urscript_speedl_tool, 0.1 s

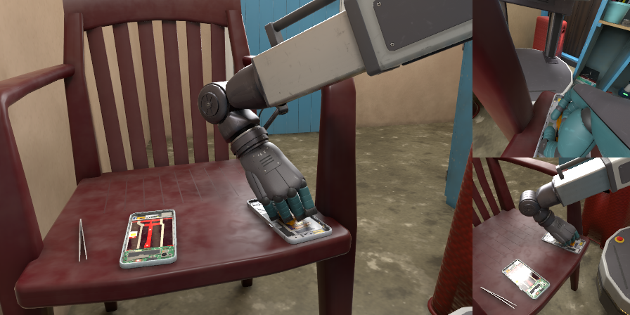R 101 282 585, 38 90 20, 32 7 -94, 0, tips 17 34 104, 18 61 105, 6 36 87, -9 31 78, -18 33 70. Camera 719, -1 29 96, 100 3 0

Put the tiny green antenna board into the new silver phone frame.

speedl(in_tool([-0.003, -0.001, 0.014, 0.00, 0.00, 0.00]), a=5)
rq_move(255)
set_thumb([0.000, 0.000, 0.000])
set_index([0.000, 0.000, 0.000])
set_middle([0.000, 0.000, 0.000])
set_ring([0.000, 0.000, 0.000])
set_little([0.000, 0.000, 0.000])
